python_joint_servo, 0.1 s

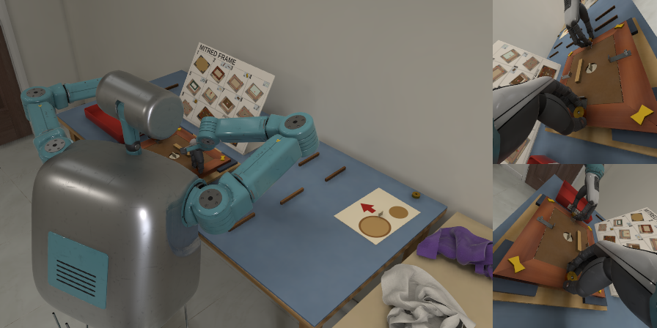R joints 128 26 -105 125 67 -54 64, 468 12 48, 0 1 -100, 69 72 0, 19, tips 16 30 125, 24 63 125, 6 65 125. L joints 118 60 -99 95 121 -62 -47, 565 254 47, 0 0 -100, -27 96 0, 20, tips 15 -29 124, 24 -63 125, 6 -63 124. Torso joints 125. Base. Camera -614 -684 973, 73 35 -58, 44 -90 0
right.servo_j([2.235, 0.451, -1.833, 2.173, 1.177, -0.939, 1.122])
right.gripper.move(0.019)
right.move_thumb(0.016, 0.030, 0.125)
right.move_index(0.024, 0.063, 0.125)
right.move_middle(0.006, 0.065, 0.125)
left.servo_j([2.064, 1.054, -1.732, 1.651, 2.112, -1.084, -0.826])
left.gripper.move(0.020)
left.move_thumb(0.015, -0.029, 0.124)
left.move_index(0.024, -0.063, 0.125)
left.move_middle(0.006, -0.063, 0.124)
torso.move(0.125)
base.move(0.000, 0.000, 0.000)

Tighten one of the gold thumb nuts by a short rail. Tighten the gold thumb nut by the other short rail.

right.servo_j([2.235, 0.447, -1.831, 2.176, 1.168, -0.951, 1.146])
right.gripper.move(0.002)
right.move_thumb(0.018, 0.053, 0.117)
right.move_index(0.023, 0.052, 0.122)
right.move_middle(0.006, 0.055, 0.121)
left.servo_j([2.059, 1.049, -1.727, 1.641, 2.120, -1.095, -0.847])
left.gripper.move(0.003)
left.move_thumb(0.017, -0.051, 0.117)
left.move_index(0.022, -0.051, 0.121)
left.move_middle(0.005, -0.054, 0.120)
base.move(0.000, 0.000, 0.001)
